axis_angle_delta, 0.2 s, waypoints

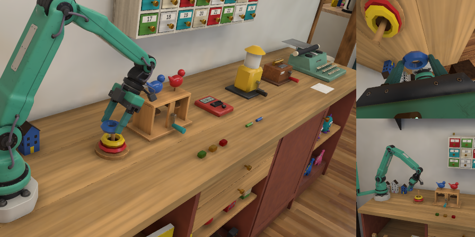R 264 209 1037, -37 -29 -88, 61 -79 1, 65. Camera 300 -848 1636, 14 88 -46, 98 -7 16

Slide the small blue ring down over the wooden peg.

position: 0.5 5.9 0.2; rotation: 0.07 0.03 1.00 7.3; gripper: 5.5
